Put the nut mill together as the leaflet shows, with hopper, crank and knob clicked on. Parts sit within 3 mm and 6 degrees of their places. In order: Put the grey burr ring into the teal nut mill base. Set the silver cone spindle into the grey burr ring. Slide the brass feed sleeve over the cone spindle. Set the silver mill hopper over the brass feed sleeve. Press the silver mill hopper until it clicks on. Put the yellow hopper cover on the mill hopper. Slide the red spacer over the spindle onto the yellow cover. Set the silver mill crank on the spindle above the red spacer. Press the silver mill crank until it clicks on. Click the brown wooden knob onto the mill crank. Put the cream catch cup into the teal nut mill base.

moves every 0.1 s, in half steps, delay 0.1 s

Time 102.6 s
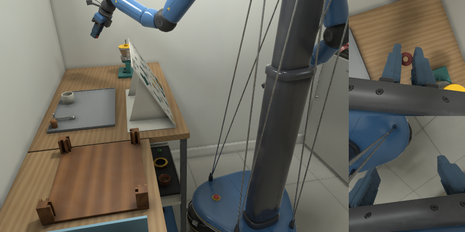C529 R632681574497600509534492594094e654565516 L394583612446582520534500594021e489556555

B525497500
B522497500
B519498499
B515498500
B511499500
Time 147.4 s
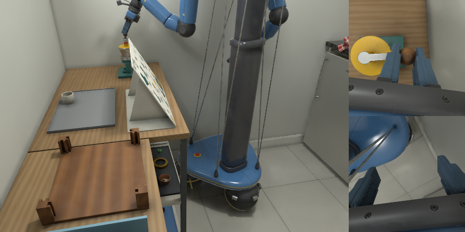C529 R607681679495599509520492598094e637565625 L426590653453588503508500600024e515577616

hold
hold
hold
L500498500500500500470
hold
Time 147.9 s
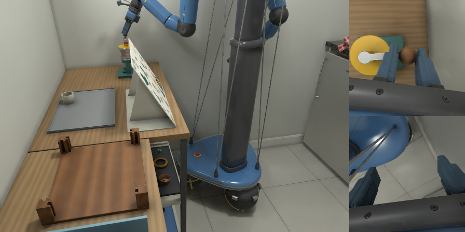C529 R607681679495599509520492598094e637565625 L427590654453588504508500600025e515577616

hold
hold
L500496500
L500488500503500500500
L501486499
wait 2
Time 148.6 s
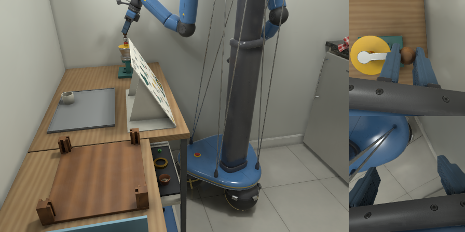C529 R607681679495599509520492598094e637565625 L426589654453588505508499600024e515577617

L500498500
hold
L501502501501502501500
L501508501
L501508501500502500514
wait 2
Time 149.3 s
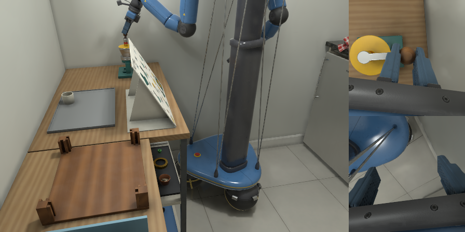C529 R607681679495599509520492598094e637565625 L427590654453588505509499600024e515577616

hold
hold
hold
L501488499
L500468500
